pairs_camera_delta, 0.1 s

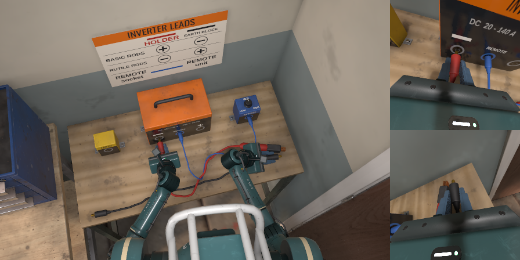R 297 108 1474, 80 1 60, 15 97 -21, 21. L -133 72 1486, -20 -52 83, 97 -23 9, 21. Base. Camera 1464, 0 -38 -93

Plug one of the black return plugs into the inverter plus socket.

R: position x=+0 y=+0 z=+0 grip=-21 | L: position x=-3 y=-12 z=+5 rotation rx=+0.5 ry=+0.0 rz=+0.0 grip=-21 | base forward=+0 left=+0 turn_left=+0.0
